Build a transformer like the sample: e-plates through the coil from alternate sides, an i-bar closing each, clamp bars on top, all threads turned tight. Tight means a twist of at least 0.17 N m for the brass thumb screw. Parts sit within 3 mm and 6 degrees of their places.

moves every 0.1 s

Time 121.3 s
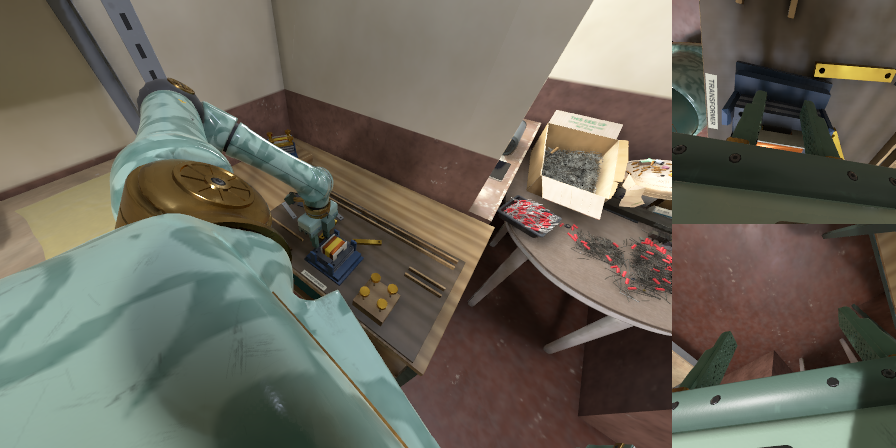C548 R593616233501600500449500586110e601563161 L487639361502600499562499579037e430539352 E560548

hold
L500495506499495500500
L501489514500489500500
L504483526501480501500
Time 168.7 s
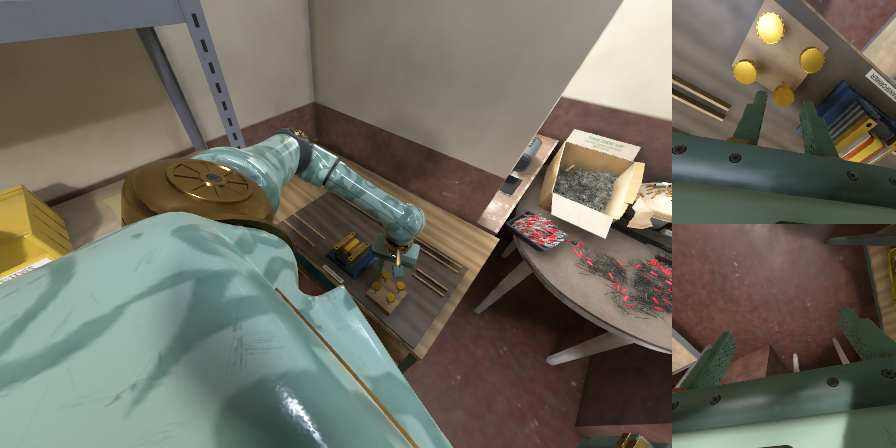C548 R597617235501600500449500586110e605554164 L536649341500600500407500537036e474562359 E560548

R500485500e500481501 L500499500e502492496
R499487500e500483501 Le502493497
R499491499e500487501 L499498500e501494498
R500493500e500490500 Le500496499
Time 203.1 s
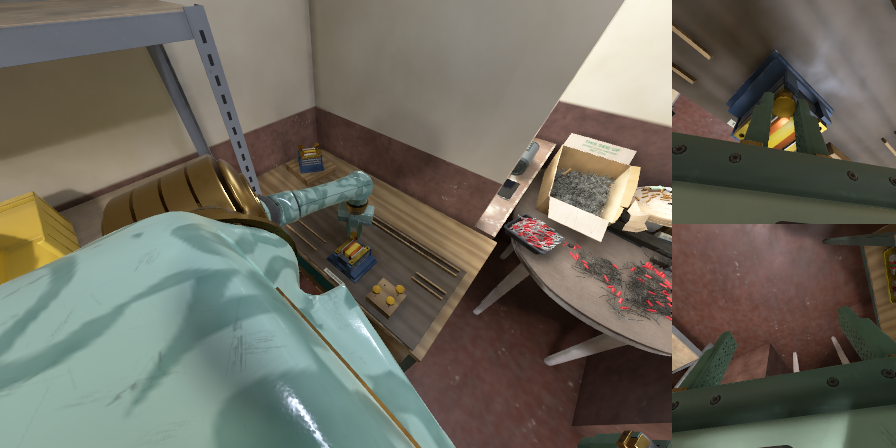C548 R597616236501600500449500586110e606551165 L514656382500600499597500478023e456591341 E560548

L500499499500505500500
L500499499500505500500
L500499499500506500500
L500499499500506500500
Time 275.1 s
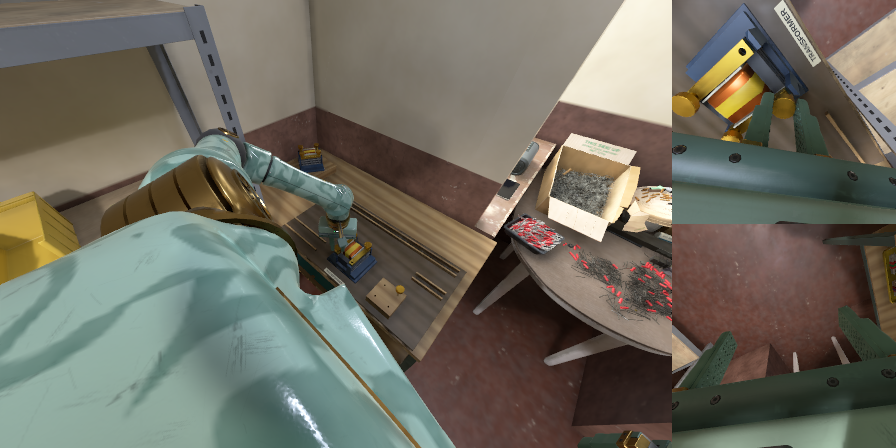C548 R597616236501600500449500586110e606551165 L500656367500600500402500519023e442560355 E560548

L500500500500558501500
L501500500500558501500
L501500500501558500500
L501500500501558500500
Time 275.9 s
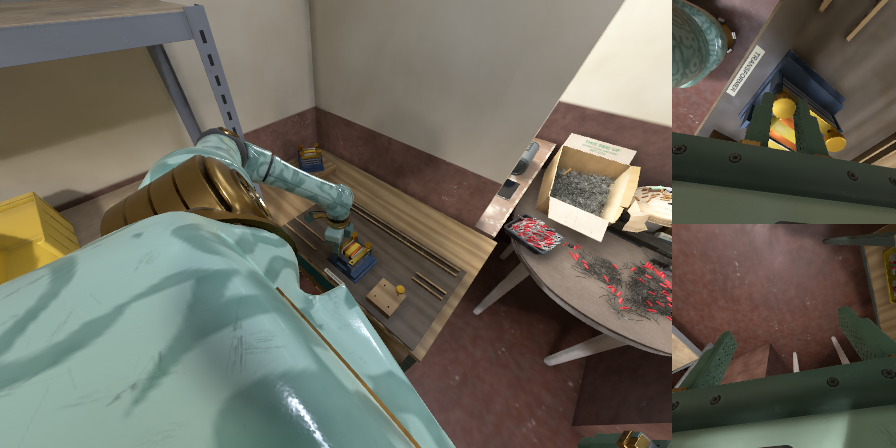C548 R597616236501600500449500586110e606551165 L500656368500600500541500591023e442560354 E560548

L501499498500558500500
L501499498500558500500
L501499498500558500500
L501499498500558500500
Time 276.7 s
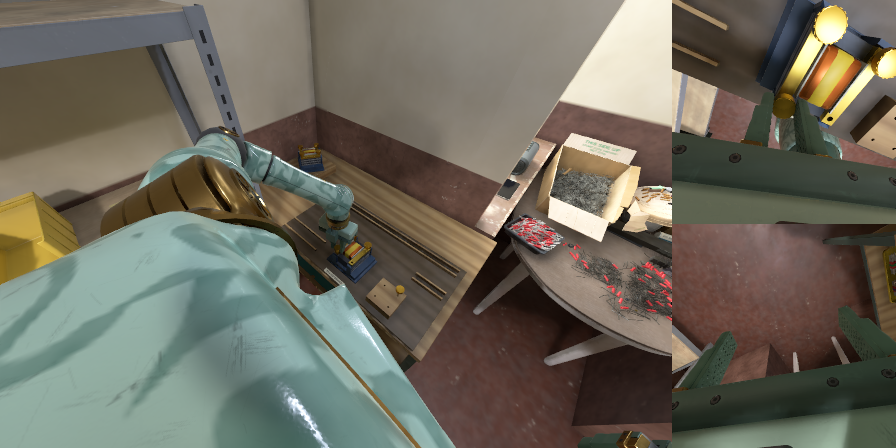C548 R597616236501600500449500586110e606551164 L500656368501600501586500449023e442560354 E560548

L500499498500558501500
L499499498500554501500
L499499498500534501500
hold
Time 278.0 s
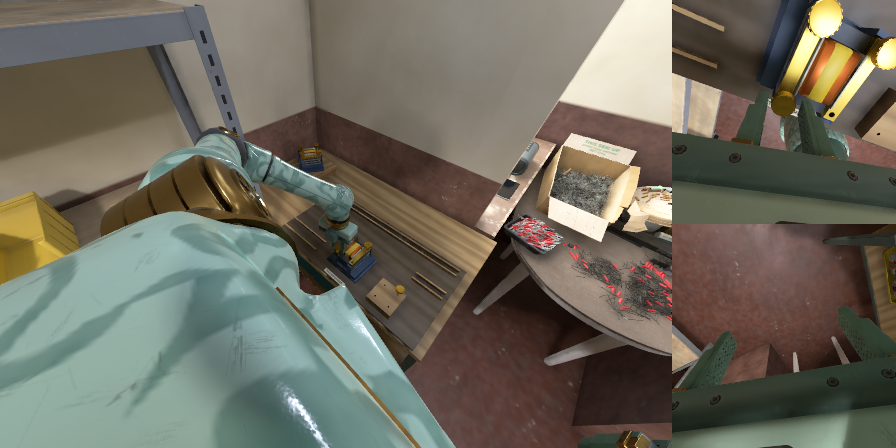C548 R597616236501600500449500586110e606551165 L500656367500600501588500453033e442560355 E560548

L500500500499444500500e503498502
L500500500500443500500
L500499500500443500500
L500499499500444500500
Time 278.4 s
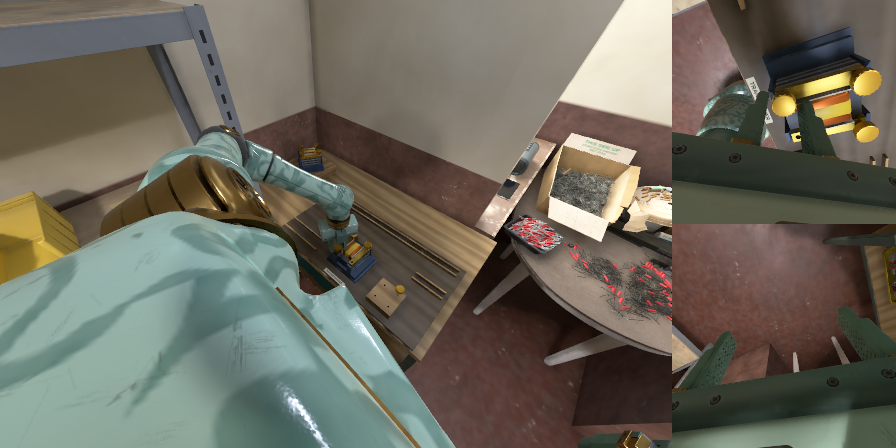C548 R597616236501600500449500586110e606551165 L500656367500600500593500538033e442559355 E560548

L500499500500444500500
L499500500500445500500
L499500500500444500500
L500500499500443500500
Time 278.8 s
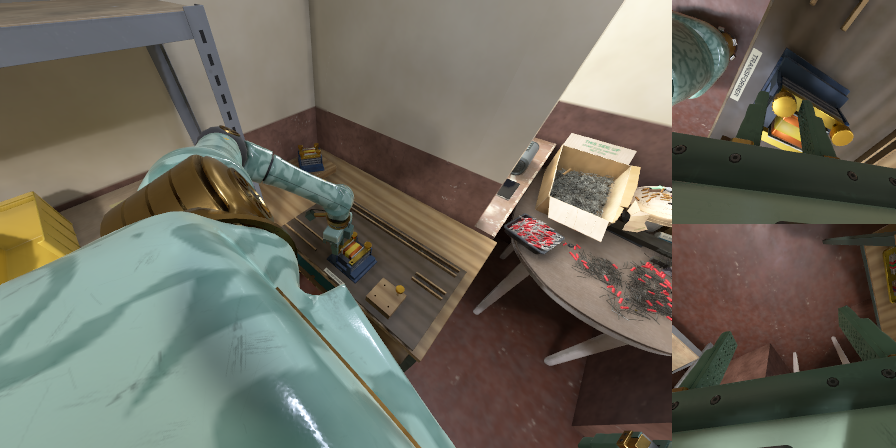C548 R597616236501600500449500586110e606551165 L500656368500600501541500591033e442560355 E560548

L500500499500444500500
L500500500500444499500
L500499500500444499500
L500499500500444500500
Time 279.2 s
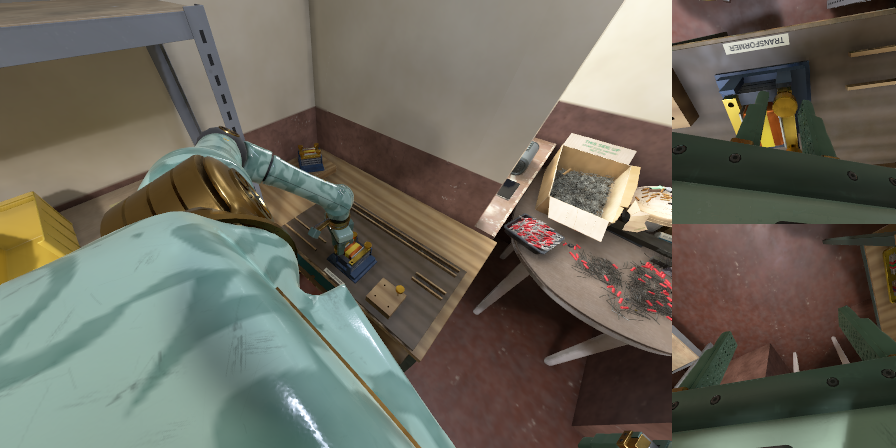C548 R597616236501600500449500586110e606551165 L500656367500600501458500591033e442560355 E560548

L500500500499444500500
L500500499499443499500
L500499500500443500500
L499499500500444500500
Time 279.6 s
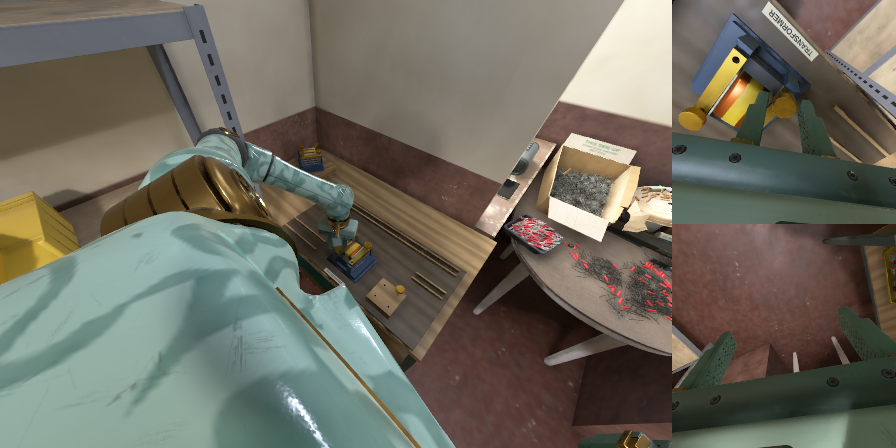C548 R597616236501600500449500586110e606551165 L500656367500600500403500526033e442560355 E560548

L500500500500444500500
L500500500500444500500
L500500499500448499500
L499499500500468499500
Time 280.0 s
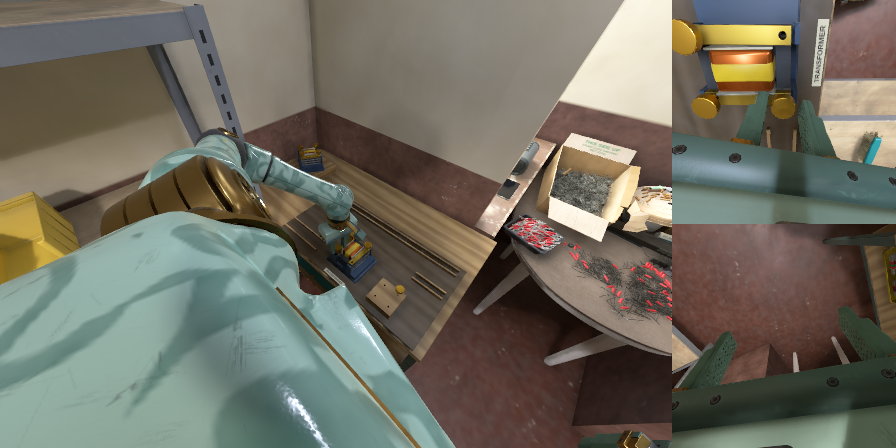C548 R597616236501600500449500586110e606551165 L500656367501600500419500441033e442560354 E560548

L500499500500493500467
L500500500500522500500
L500500499500545500500
L500500499500554500500
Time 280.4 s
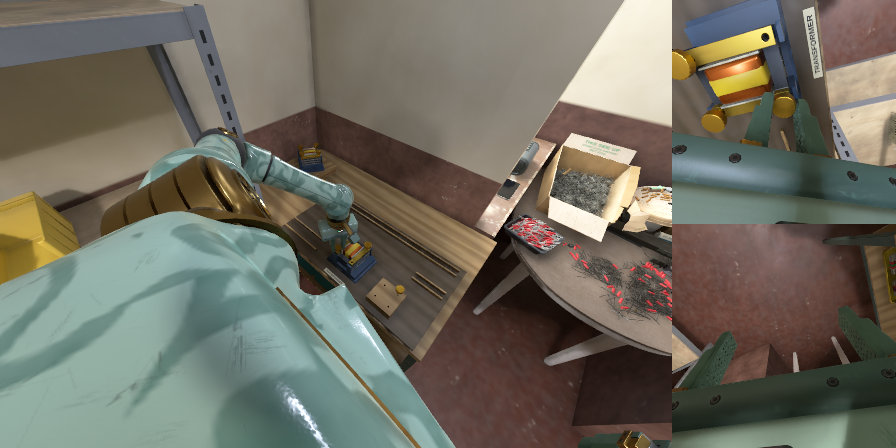C548 R597616236501600500449500586110e606551165 L500656368500600500402500479023e442560354 E560548

L500500499500556500500
L500500499501556500500
L500500499501555500500
L500500499500555501500
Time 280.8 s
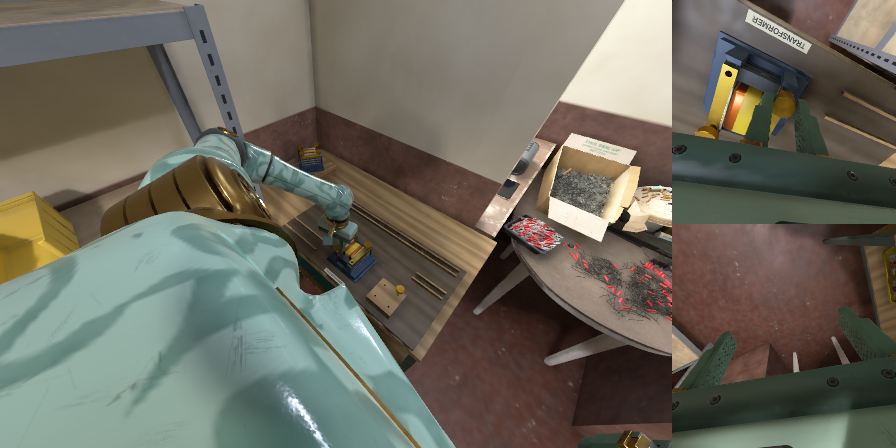C548 R597616236501600500449500586110e606551165 L500656368501600500414500551023e442560355 E560548

L500500499500556501500
L500500499500556501500
L501500499501555501500
L501500499501555500500
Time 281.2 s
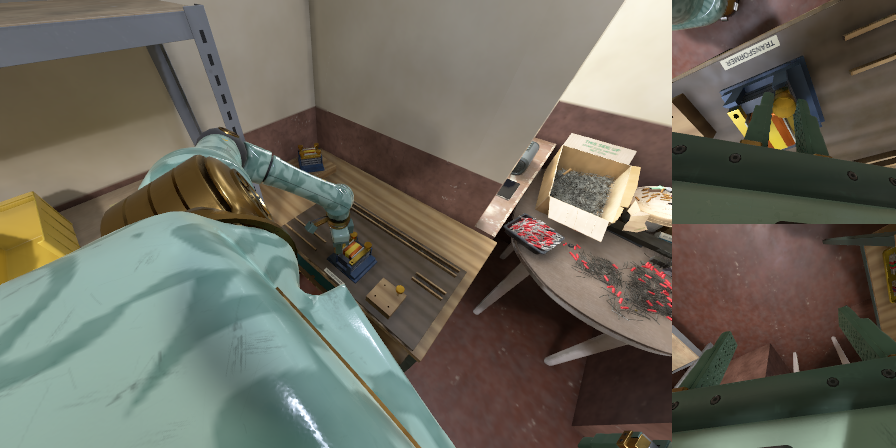C548 R597616236501600500449500586110e606551165 L500656368500600500492500600023e442560354 E560548

L501500499500556500500
L501500499500556500500
L501500499500555500500
L501500499500555500500
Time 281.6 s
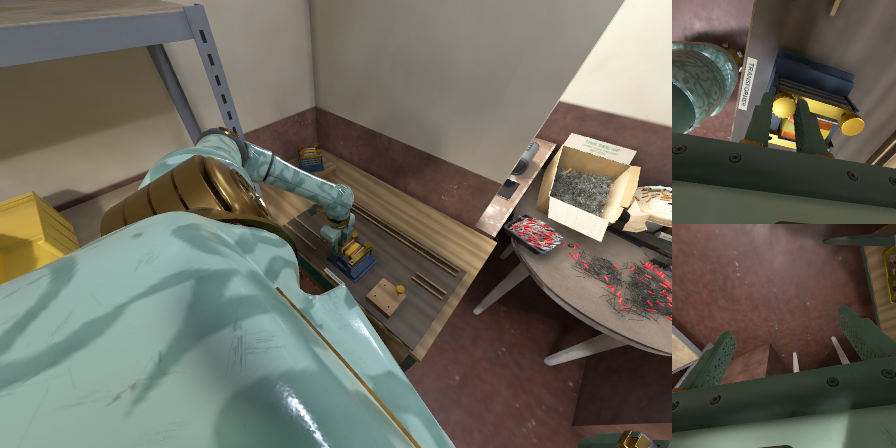C548 R597616236501600500449500586110e606551165 L500656368500600500562500578023e442560355 E560548

L501500498500555500500
L501499498500556500500
L501499498500553500500
L500499498500538500500
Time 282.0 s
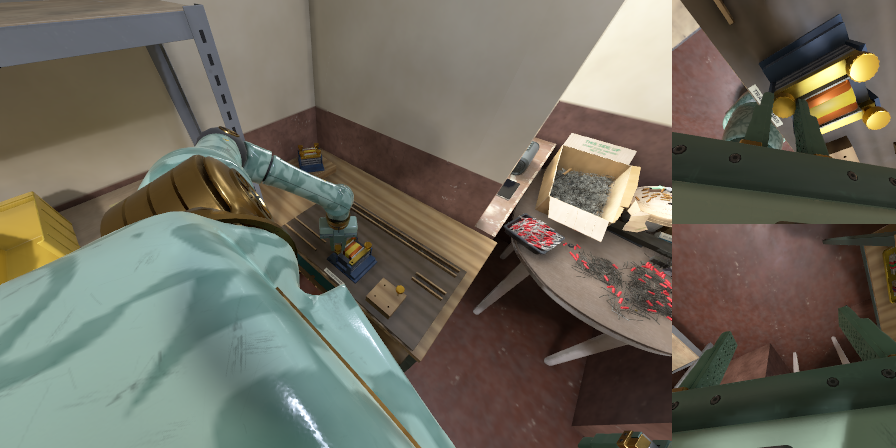C548 R597616236501600500449500586110e606551165 L500656368500600501600500500023e442560354 E560548

L500499498500524500500
L500499498500518500500
L500499498500515500500
L500499498500511500500
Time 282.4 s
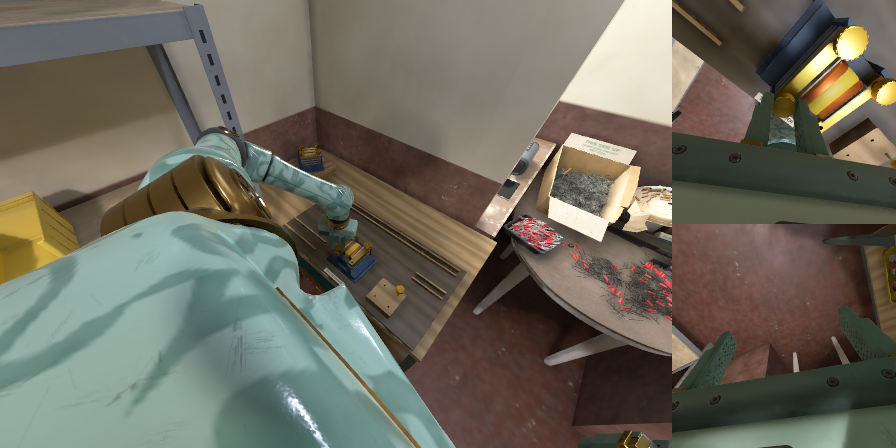C548 R597616236501600500449500586110e606551165 L500656368500600501597500474023e442560355 E560548

L500499498500508500500
L500499498500506500500
L500499498499505500500
L500499498499506500500
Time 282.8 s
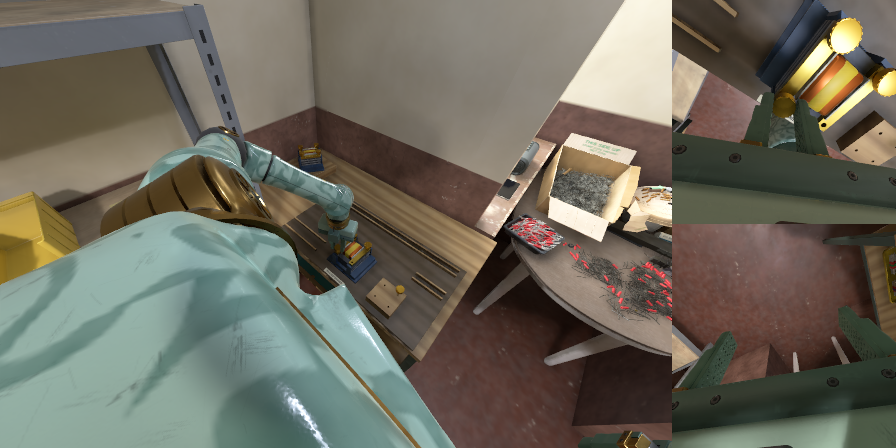C548 R597616236501600500449500586110e606551165 L500656368500600501594500466023e442560355 E560548

L500499498500506500500
L500499498500505500500
L500499498500505500500
L500499498500506500500
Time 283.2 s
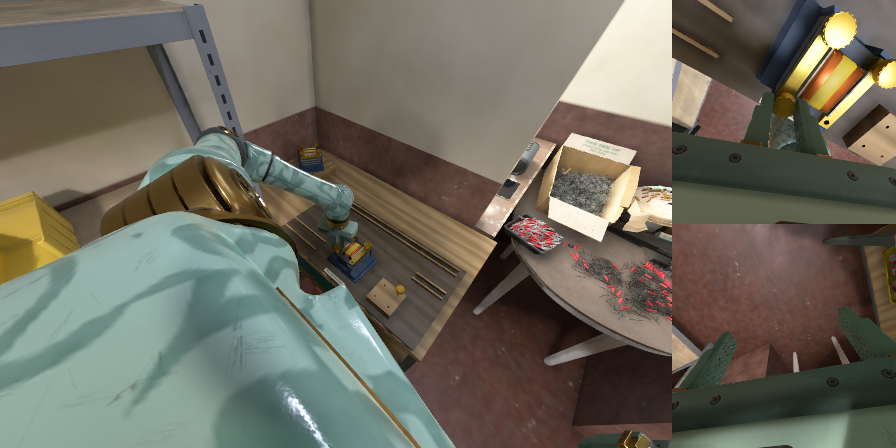C548 R597616236501600500449500586110e606551165 L500656368501600501591500459023e442560355 E560548

L500499498500506500500
L500499498499506500500
L500499498499506500500
L500499499500505500500
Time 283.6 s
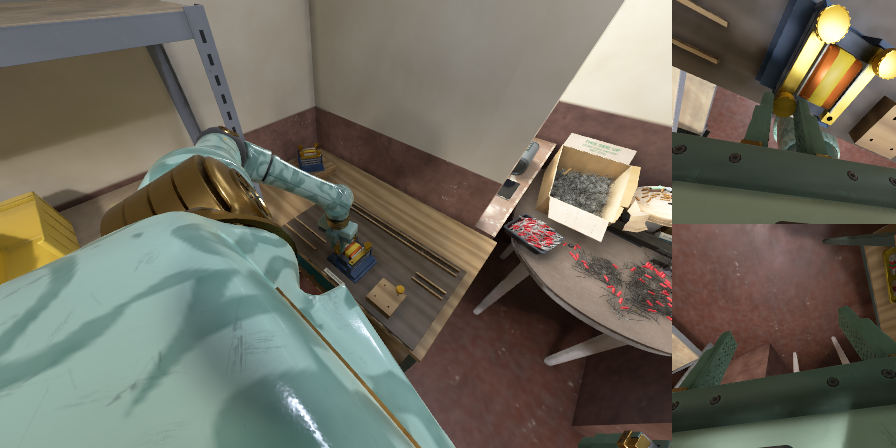C548 R597616236501600500449500586110e606551165 L500656368501600501587500451023e442560355 E560548

L500499499500505500500
L500499499500506500500
L500499499500506500500
L500499499500506500500
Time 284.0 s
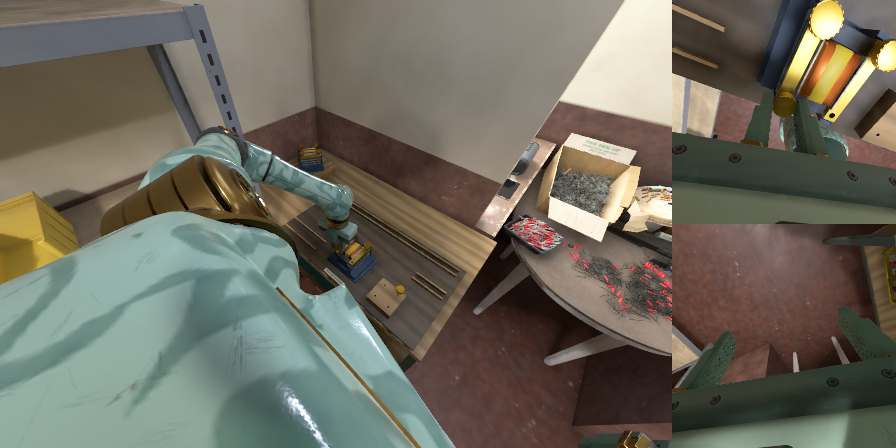C548 R597616236501600500449500586110e606551165 L500656368501600501583500444023e442560355 E560548

L500499499500506500500
L500499500500500500500
L500499500500497500500
hold
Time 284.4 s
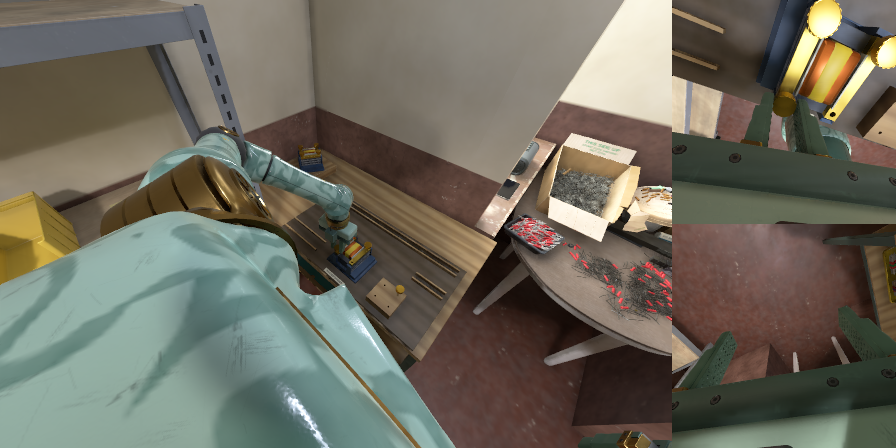C548 R597616236501600500449500586110e606551165 L500656368501600501582500443023e442560355 E560548

hold
hold
L500499500500508500500
L500499500500516500500
L500499500500512500500
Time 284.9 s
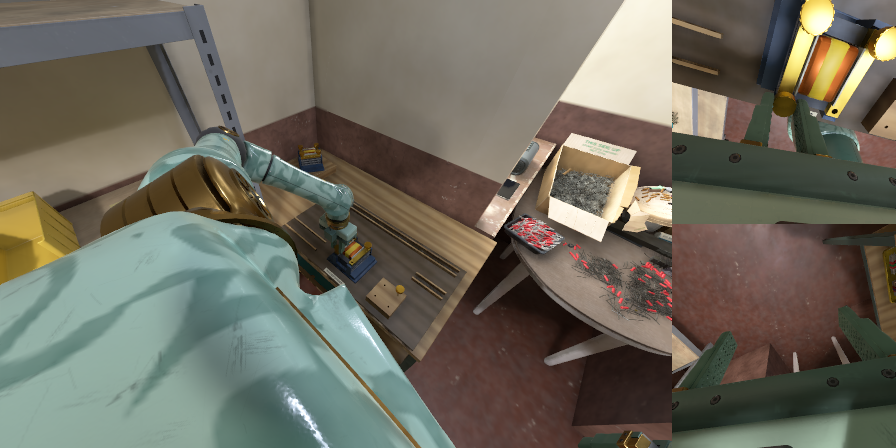C548 R597616236501600500449500586110e606551165 L500656368501600500575500434023e442560355 E560548

hold
hold
L500499499500501500514
hold
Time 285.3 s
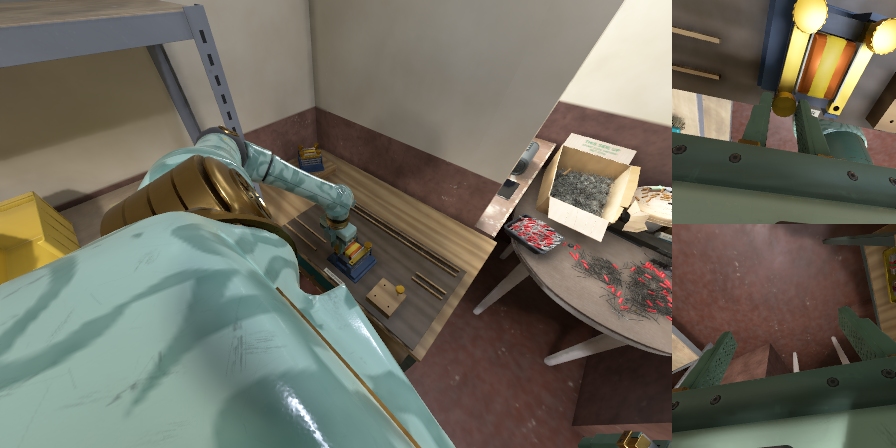C548 R597616236501600500449500586110e606551165 L500656368500600500573500432037e442560355 E560548

hold
hold
hold
L500494500
L500488500
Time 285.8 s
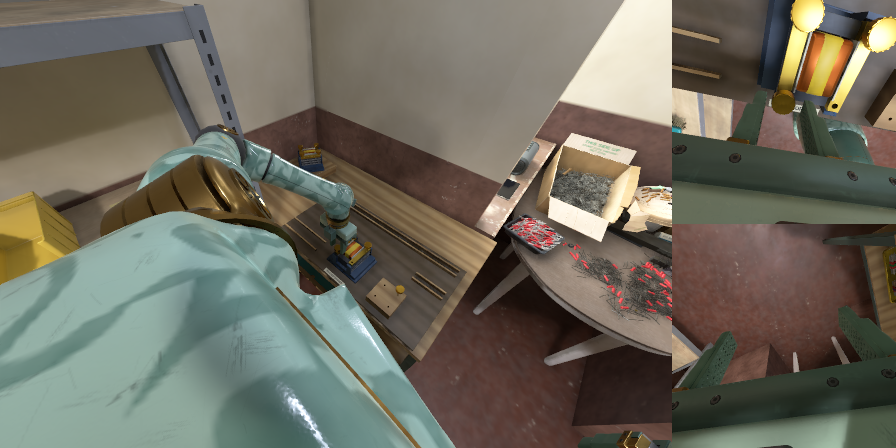C548 R597616236501600500449500586110e606551165 L500655367500600500573500431037e442559355 E560548

L499486500
L500487500
L503491498500497500500
L505496496500492500500
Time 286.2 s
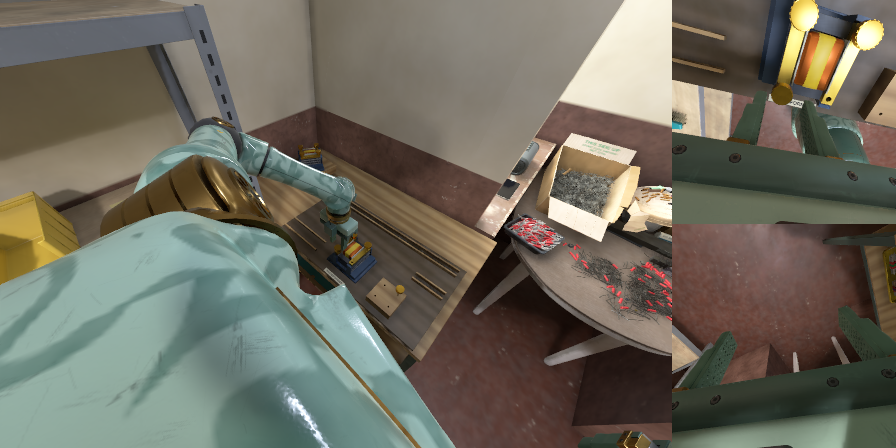C548 R597616236501600500449500586110e606551165 L501650367500600501575500434037e441556355 E560548

L510500492500485500500
L516500488500478500500
L522500483500470500500
L527499480500463500500
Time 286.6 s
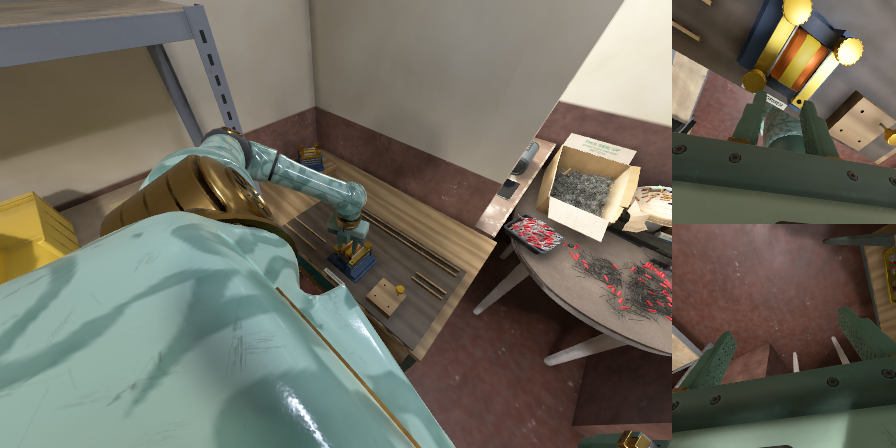C548 R597616236501600500449500586110e606551165 L509650361500600501595500467037e444560355 E560548

L531499476500457500500
L534500474500452500500
L535500473500450500500
L536499473500449499500
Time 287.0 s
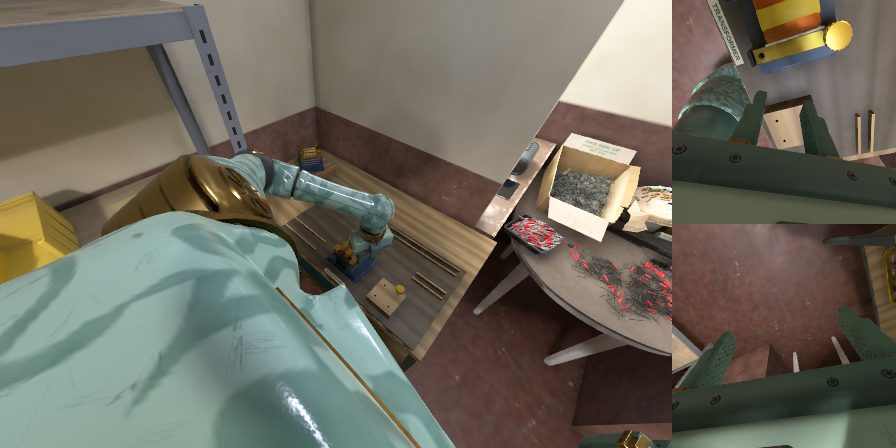C548 R597616236501600500449500586110e606551165 L522650351500600501596500530037e454571354 E560548

L535499473500450499500
L534500473500451500500
L532500475499454500500
L529500477500458500500
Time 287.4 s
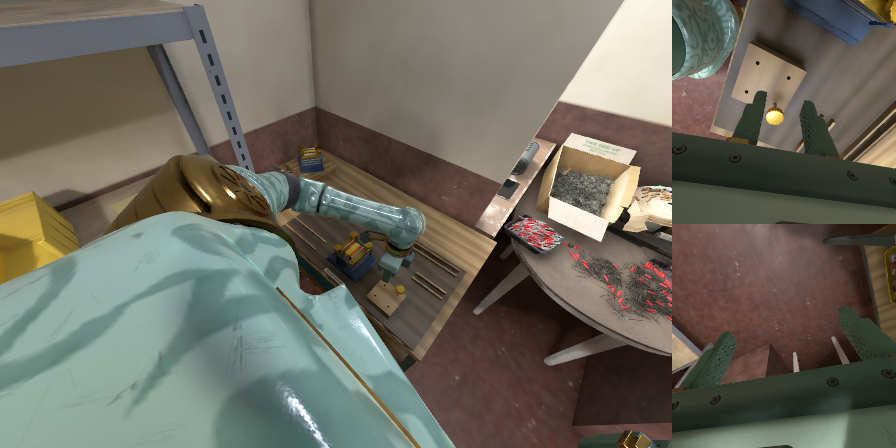C548 R597616236501600500449500586110e606551165 L538650339500600500544500590037e467580351 E560548

L523504482500466500500
L518508486500474499500
L512510490500483499500
L506509494500490500500
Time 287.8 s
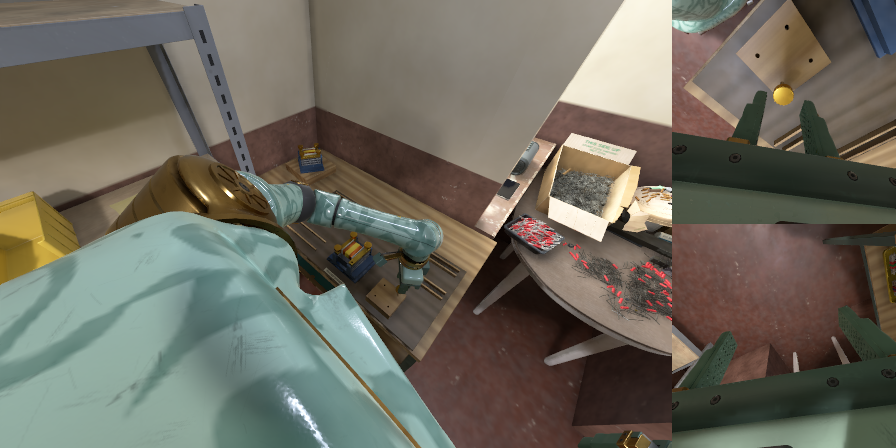C548 R597616236501600500449500586110e606551165 L545654333500600500510500599037e476585346 E560548

L502505497500495500500
L501502499
hold
hold
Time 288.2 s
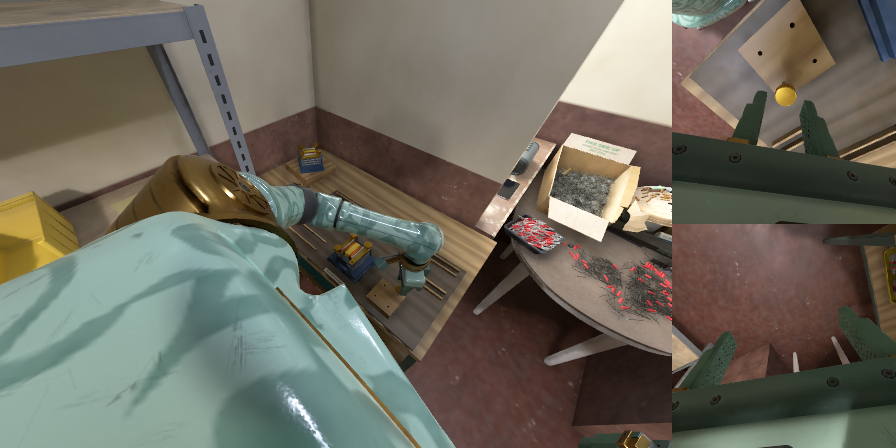C548 R597616236501600500449500586110e606551165 L546655333500600500507500600037e477586346 E560548

L500503500
L500507501
L500511501
L499514501
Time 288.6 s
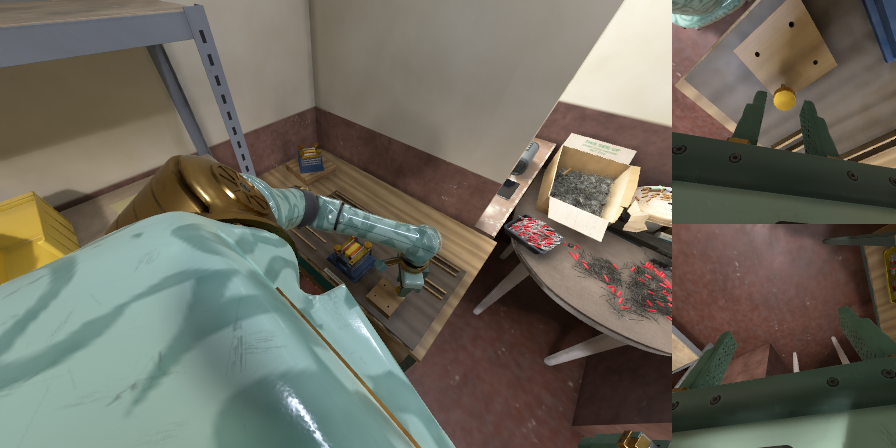C548 R597616236501600500449500586110e606551165 L546658333500600500507500600037e477587345 E560548

L499512500
L500508500
L500504500
L500501500500500499463
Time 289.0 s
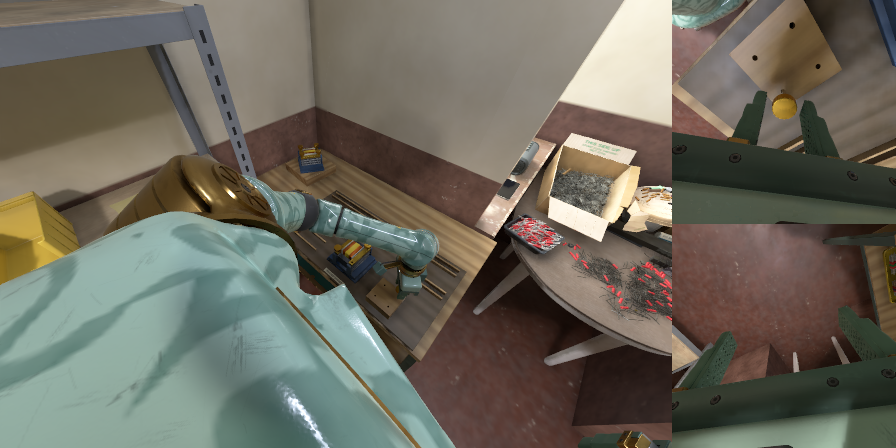C548 R597616236501600500449500586110e606551165 L546662333500600500507500600037e477589343 E560548

hold
hold
hold
L499499500
L499495500
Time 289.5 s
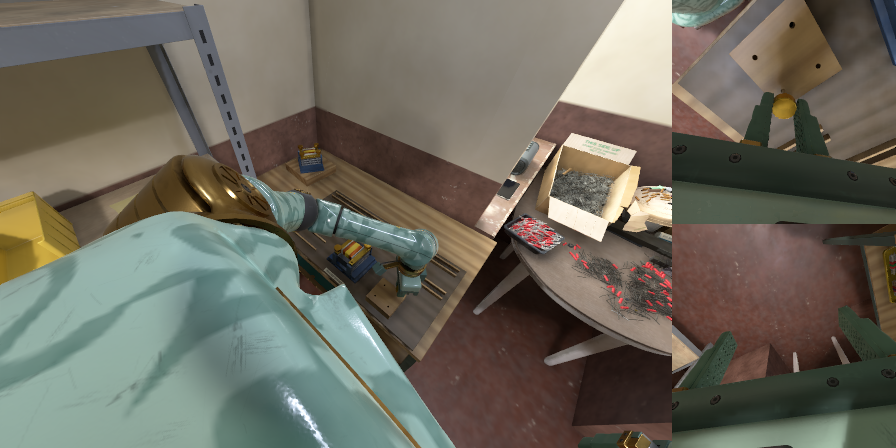C548 R597616236501600500449500586110e606551165 L546662333500600500507500600023e477589343 E560548

L500490500
L500485500
L500481500
L500480500
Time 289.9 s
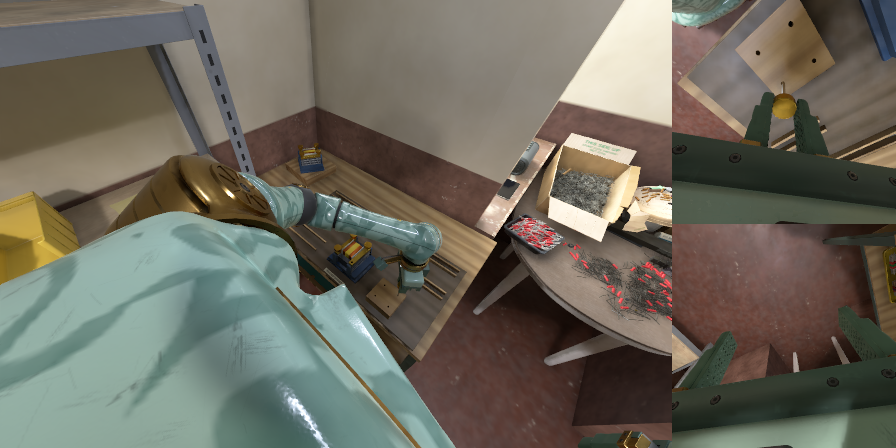C548 R597616236501600500449500586110e606551165 L546655333500600500507500600023e476587345 E560548

L499481500500499501500
L498481501499496501500
L496481503499492500500
L492474506500485500500
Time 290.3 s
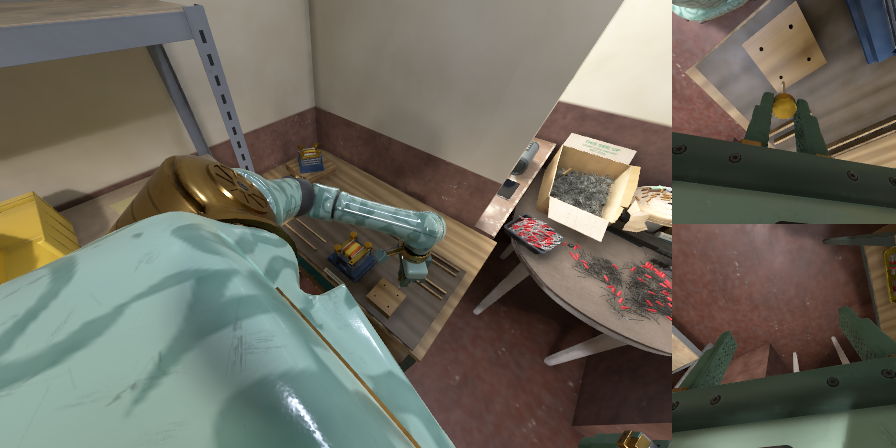C548 R597616236501600500449500586110e606551165 L545646334500600500498500600023e475583348 E560548

L488468508500478500500
L484472511499470500500
L480480513499463501500
L476489516499457501500
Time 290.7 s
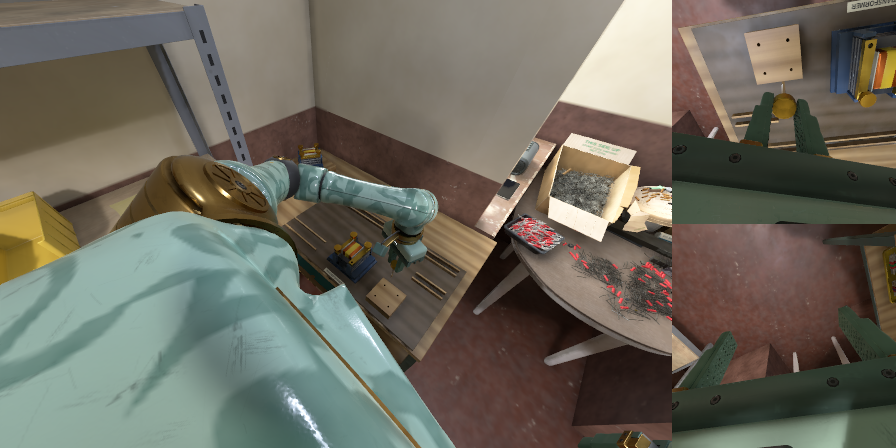C548 R597616236501600500449500586110e606551165 L538636338500600500458500591023e468575354 E560548

L474496518500452500500
L473500517500450500500
L473500517500450500500
L473500518499450500500
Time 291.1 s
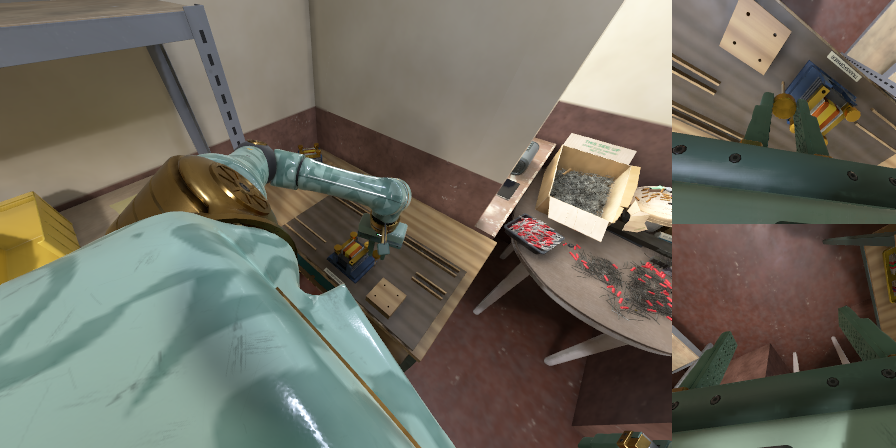C548 R597616236501600500449500586110e606551165 L525635347500600500404500528023e456567356 E560548

L473500518499452500500
L475500517500455500500
L478500514500460500500
L482506511500467500500
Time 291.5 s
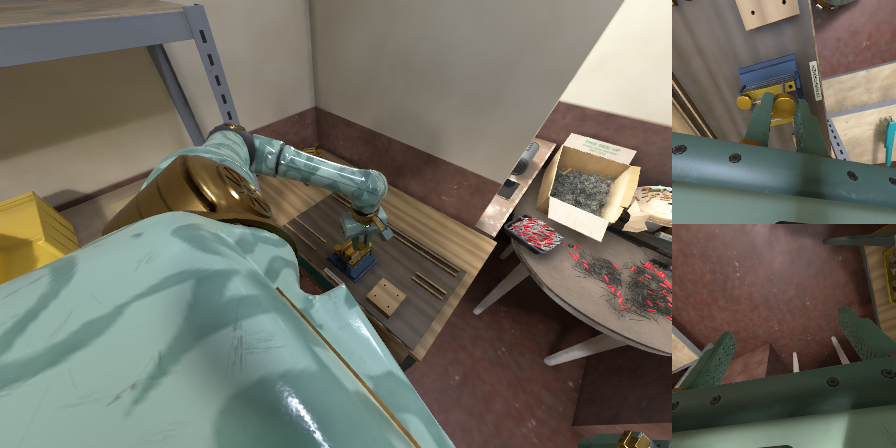C548 R597616236501600500449500586110e606551165 L515635354501600500407501463023e447559357 E560548

L486512509500475500500
L491515506500483500500
L494514503500490500500
L497508501
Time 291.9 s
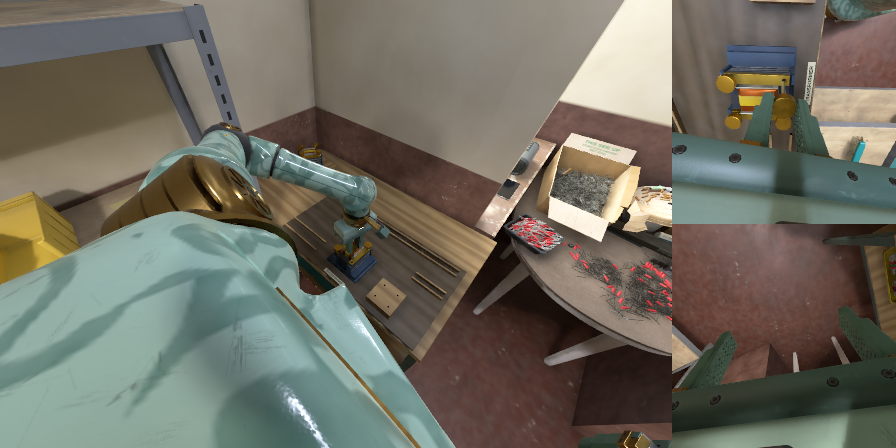C548 R597616236501600500449500586110e606551165 L511642356501600499418500443023e444559356 E560548

L499502500500499500500
hold
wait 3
L500500500
L501502500501500501500
